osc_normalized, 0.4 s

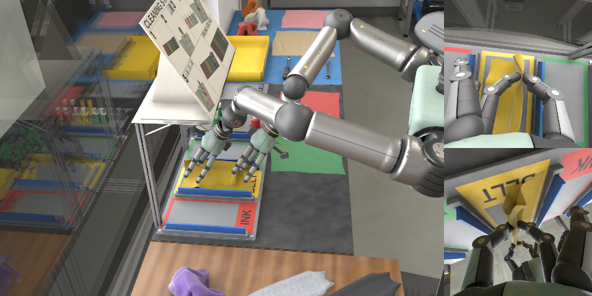R 625 36 72, 52 35 -78, -17 94 31, 0, tips 0 -13 145, 23 89 139, 0 4 147, -23 90 139. L 782 51 78, 59 6 -80, 19 -98 6, 0, tips 0 16 146, 23 -87 141, 0 -2 147, -23 -78 145. Base. Camera 195 1290 1097, 30 -76 -58, -94 -33 -7

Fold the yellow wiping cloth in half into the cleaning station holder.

[-0.025, 0.128, 0.172, -0.086, -0.105, -0.025, 1.00, 0.000, 0.000, 0.000, 0.000, 0.000, 0.000, 0.000, 0.000, 0.000, 0.000, 0.000, 0.000, -0.035, 0.161, 0.160, -0.118, -0.133, 0.016, 0.99, 0.000, 0.000, 0.000, 0.000, 0.000, 0.000, 0.000, 0.000, 0.000, 0.000, 0.000, 0.000, 0.000, 0.000, 0.000]
